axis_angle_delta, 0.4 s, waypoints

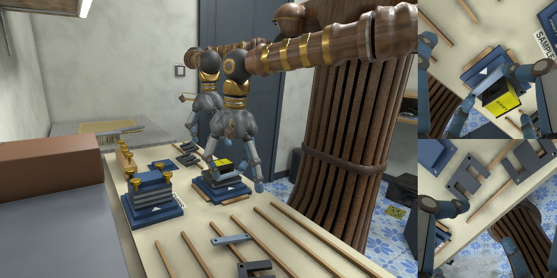R 558 -112 115, 0 0 -100, -100 -5 0, 89, tips 0 -54 179, 146 0 157, 0 54 179, -146 0 157. L 622 161 104, 1 -4 -100, 99 15 0, 75, tips 0 47 179, 115 0 177, 0 -48 179, -116 0 177. Camera 951 687 391, -42 -85 -31, -90 44 2

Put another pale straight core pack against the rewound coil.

right position: 0.0 0.0 0.1; gripper: 8.8; thumb: 0.0 0.0 0.0; index: 0.0 0.0 0.1; middle: 0.0 0.1 0.0; ring: 0.1 0.0 -0.1
left position: -0.2 -1.0 -0.6; rotation: -0.09 0.04 -1.00 5.6; gripper: 6.0; thumb: 0.0 -1.2 -0.4; index: 0.1 0.0 -0.1; middle: 0.0 1.7 -0.6; ring: 0.0 0.0 0.0
